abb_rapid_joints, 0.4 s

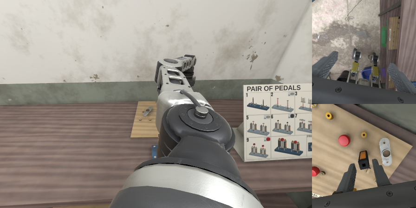R joints 95 69 94 37 82 86 -70, 80 -791 95, 0 -1 -100, -58 -81 0, 36. L joints 137 21 -114 75 -48 98 -132, 452 108 357, 0 0 -100, 0 -100 0, 110. Torso joints 410. Base. Head -74 32. Camera 64 -87 456, 23 -82 -52, -96 -27 0
T_ROB_R: MoveAbsJ [95.5,69.0,94.2,37.0,81.7,85.7,-70.2], vmax, fine, tool0;
T_ROB_R: g_MoveTo 36.0;
T_ROB_L: MoveAbsJ [136.6,20.7,-113.7,75.4,-47.7,97.5,-131.7], vmax, fine, tool0;
T_ROB_L: g_MoveTo 110.0;
Set_torso [409.7];
Set_base [0.0,0.0,0.0];
Set_head [-74.4,31.5];

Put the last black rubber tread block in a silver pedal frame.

T_ROB_R: MoveAbsJ [91.5,69.5,101.0,36.4,79.9,82.8,-69.9], vmax, fine, tool0;
Set_head [-74.3,31.5];
